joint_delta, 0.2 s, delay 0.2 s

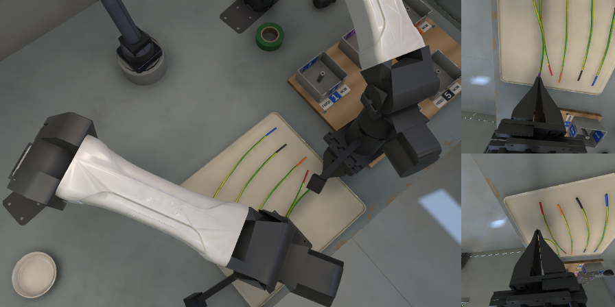R joints 23 34 72 65 79 -61, 464 -138 866, 6 23 -97, -99 10 -4, 3. L joints 23 32 79 63 81 104, 444 60 869, 5 -19 -98, -98 16 -8, 2. Camera 444 -183 1552, -21 21 -95, 71 70 0

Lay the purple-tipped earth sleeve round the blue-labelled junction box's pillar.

R603455491511576438499 L464396564476511274499
